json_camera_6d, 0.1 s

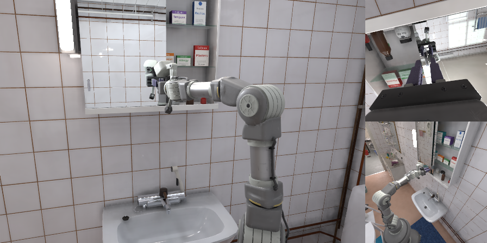R -78 -156 1121, -29 -19 94, -96 5 -28, 24. Camera 784, 2 -97 -24
{"arm": {"position": [-0.078, -0.156, 1.121], "rotation": [-0.004, 0.980, 0.201, -0.958, 0.054, -0.282], "gripper": 0.024}}

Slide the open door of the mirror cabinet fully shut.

{"arm": {"position": [-0.082, -0.162, 1.136], "rotation": [-0.006, 0.979, 0.202, -0.958, 0.053, -0.283], "gripper": 0.024}}
